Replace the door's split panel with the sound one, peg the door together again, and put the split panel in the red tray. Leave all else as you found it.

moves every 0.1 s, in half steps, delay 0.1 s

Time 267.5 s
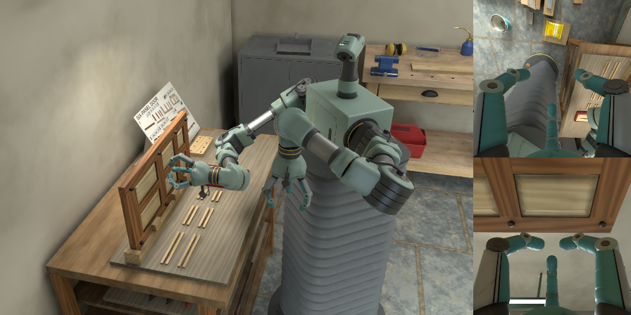C532 R438719580404500527477450416028t500478632i519510632m481511633e490727634 L532695503500600500406500467080t500548646i541476647m459476647e585657462

hold
hold
R502498506
hold
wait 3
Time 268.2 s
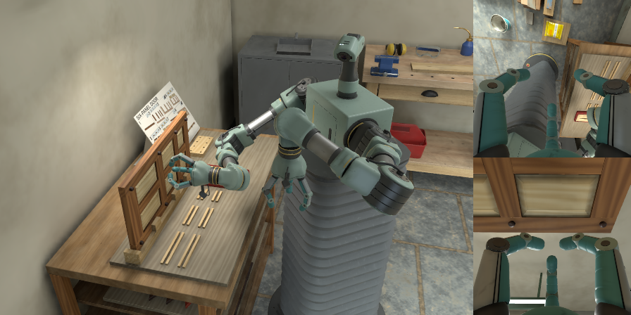C532 R438719580404500527477450416028t500478632i519510632m481511633e490727634 L532695503500600500406500467080t500548646i541476647m459476647e585657462

hold
hold
hold
hold
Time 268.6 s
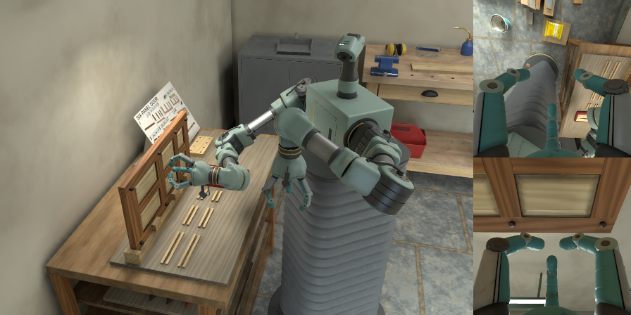C532 R438719580404500527477450416028t500478632i519510632m481511633e490727634 L532695503500600500406500467080t500548646i541476647m459476647e585657462

hold
hold
hold
hold
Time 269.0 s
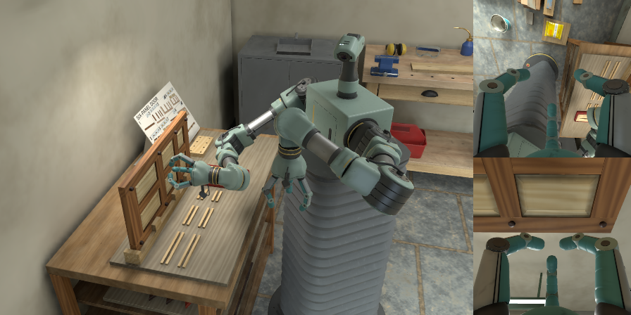C532 R438719580404500527477450416028t500478632i519510632m481511633e490727634 L532695503500600500406500467080t500548646i541476647m459476647e585657462

done
